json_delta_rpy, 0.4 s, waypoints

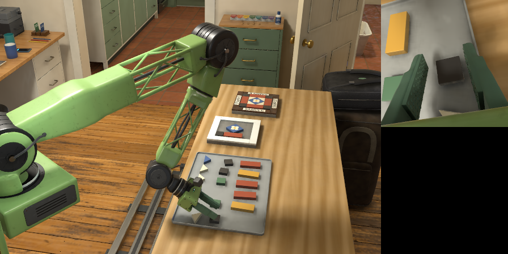R 619 -247 863, 46 -68 -57, -83 -56 0, 45. Base. Camera -309 -1047 1886, 62 61 -49, 70 -71 -1

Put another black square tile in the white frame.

{"arm": {"position": {"x": -0.3, "y": -0.9, "z": -20.8}, "grip": 0.43}, "base": {"forward": 0.1, "left": 0.0, "turn_left": 0.0}}
